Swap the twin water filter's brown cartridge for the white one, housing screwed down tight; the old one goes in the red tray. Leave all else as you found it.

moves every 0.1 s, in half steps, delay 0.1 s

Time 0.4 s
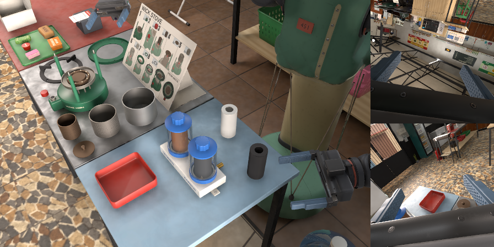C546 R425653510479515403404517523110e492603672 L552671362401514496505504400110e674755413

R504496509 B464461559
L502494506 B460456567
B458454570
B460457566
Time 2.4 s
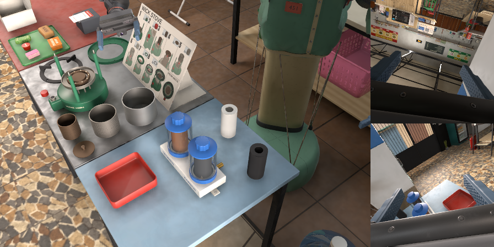C546 R441653484514514402402517489110e448603657 L612671389409514462539503408110e711755480

L428506533477508465500
L412508541466512455500e487450448
L399510547456520448500e482440440
L398510548454526444500e475430433
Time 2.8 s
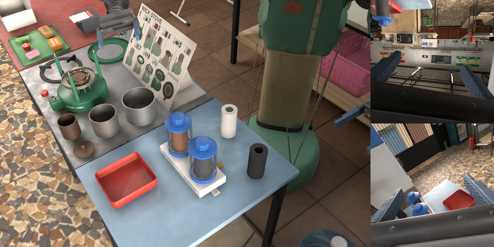C546 R441653484514514402402517489110e448603657 L595673396412531464530476408110e710748473

L402508548453530443500e468422430
L402508548454534444500e456418430
L402508548455538446500e446416433
L404508547459540448500e436416437
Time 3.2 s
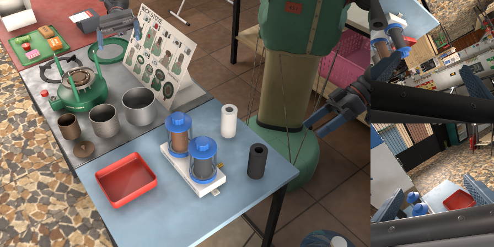C546 R441653484514514402402517489110e448603657 L573675405422553468492440420110e704732459

L403508550461544449500e424414440
L402506551463550448500e413410445
L402506551466552448500e405410450
L403506550470554451500e400412458
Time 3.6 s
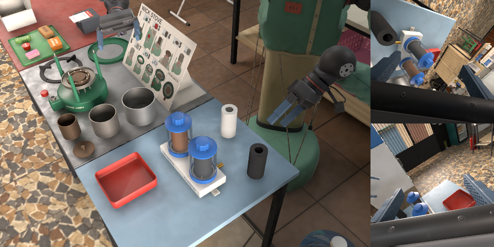C546 R441652484514514402402517489110e448603657 L552678415436572474445433450110e690714447

L407506547472556454500e394416467
L405504548475560454500e385414475
L403504550479562457500e379418484
L403504550484564458500e376420493
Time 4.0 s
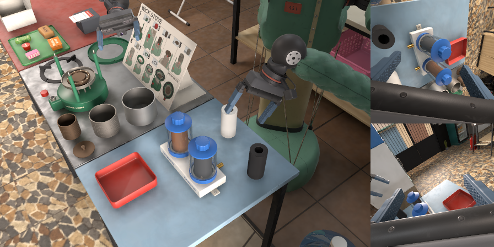C546 R441653484514514402402517489110e448603658 L534680424452585480415449487110e670696440

L403504550487566458500e368422503
L406504550488568460500e367428513
L404508551492570462500e370422521
L406512550497570463500e375408528
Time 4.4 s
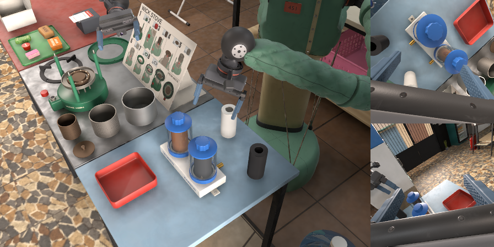C546 R441653484514514402402517489110e448603658 L511682435475596490411481541110e645680440

L413518546502564467500e379404534
L421522543505558471500e382418542
L442518531506542479500e405442541
L459512522504526488500e431454534
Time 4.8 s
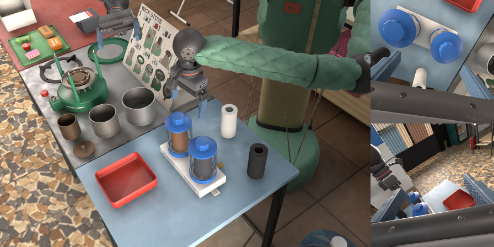C546 R441653484514514402402517489110e448603658 L492687444496600498435499576110e621661446

L482506512501514494500e455476523
Le473492513
L506496501500500500500
L503496501
